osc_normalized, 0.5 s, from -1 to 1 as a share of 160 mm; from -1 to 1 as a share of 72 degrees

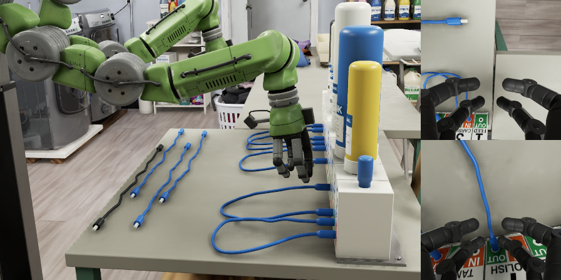R 696 -136 61, 19 -3 -98, 19 98 0, 26, tips 18 -21 130, 18 21 130, -18 16 147, -18 -17 147. L 484 398 134, 30 0 -96, 0 100 0, 26, tips 18 21 131, 18 -21 130, -18 -16 146, -18 16 146. Base. Camera 709 -1188 463, -17 94 -29, 98 17 -4

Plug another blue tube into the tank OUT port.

[-0.634, 0.058, 0.093, -0.014, -0.020, -0.393, 0.58, 0.000, 0.000, 0.000, 0.000, 0.000, 0.000, 0.000, 0.000, 0.000, 0.000, 0.000, 0.000, 0.000, 0.000, 0.000, 0.000, 0.000, 0.000, 0.59, 0.000, 0.000, 0.000, 0.000, 0.000, 0.000, 0.000, 0.000, 0.000, 0.000, 0.000, 0.000, 0.000, 0.000, 0.000]
